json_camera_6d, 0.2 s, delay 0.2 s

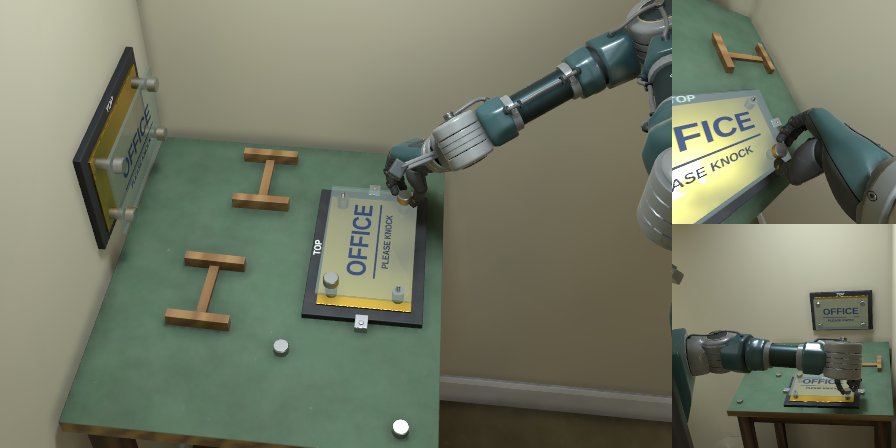R 119 -51 1432, -1 68 73, -51 -63 58, 24, tips 12 28 123, 24 66 125, 6 67 125, -10 42 57, -22 41 52. Base. Camera 1919, 1 -68 -73
{"arm": {"position": [0.119, -0.051, 1.432], "rotation": [-0.861, 0.367, -0.351, -0.508, -0.634, 0.583], "gripper": 0.024, "thumb": [0.012, 0.028, 0.123], "index": [0.024, 0.066, 0.125], "middle": [0.006, 0.067, 0.125], "ring": [-0.010, 0.042, 0.057], "little": [-0.022, 0.041, 0.052]}, "base": [0.000, 0.000, 0.000]}

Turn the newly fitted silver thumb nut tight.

{"arm": {"position": [0.117, -0.050, 1.432], "rotation": [-0.856, 0.370, -0.362, -0.517, -0.631, 0.578], "gripper": 0.004, "thumb": [0.016, 0.042, 0.121], "index": [0.023, 0.060, 0.124], "middle": [0.006, 0.061, 0.124], "ring": [-0.010, 0.040, 0.061], "little": [-0.021, 0.040, 0.055]}, "base": [0.000, 0.000, 0.000]}
